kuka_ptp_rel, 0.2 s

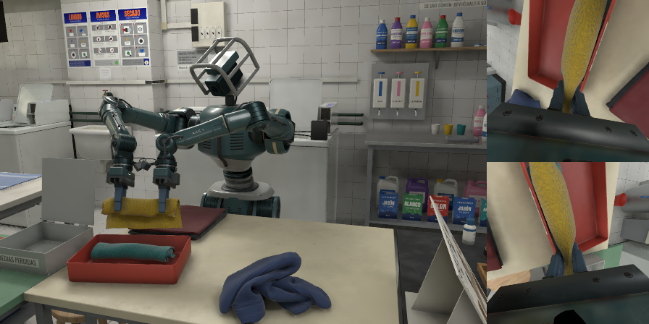R joints 115 32 -124 88 96 -51 -49, 601 -162 973, 41 10 -91, 88 21 42, 15. L joints 109 -1 -115 73 90 -70 -2, 568 -25 971, 41 11 -91, -88 -22 -42, 15. Torso joints 372. Base. Camera 1680 630 1397, -92 -32 -22, -33 95 -2

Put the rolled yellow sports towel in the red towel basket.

R: PTP_REL {A1 -2.07, A2 -2.31, A3 1.05, A4 -5.00, A5 0.61, A6 0.43, A7 -2.07}
R: GRIP(8.8)
L: PTP_REL {A1 -1.40, A2 -0.41, A3 -0.30, A4 -4.13, A5 -0.68, A6 0.76, A7 -2.88}
L: GRIP(7.3)
